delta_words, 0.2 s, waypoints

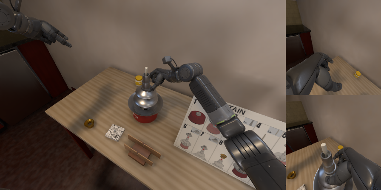R 30 420 497, -66 75 -7, -11 0 99, 41, tips 15 8 124, 15 85 125, 6 43 73, -10 41 63, -22 40 58. L -317 219 541, 59 74 32, 52 -4 -85, 49, tips 15 -2 124, 15 -90 126, 6 -44 74, -10 -40 66, -21 -39 60. Base. Head 11 45. Camera 661, 0 70 71, 100 0 0

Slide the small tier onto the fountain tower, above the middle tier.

R right 38 up 41 tipaway 0 close 1t500501500i500499500m500500501r500500502l500500501 L right 0 tipaway 0 close 1t500500500i500501500m500500499l500500500 B501501500 E499500
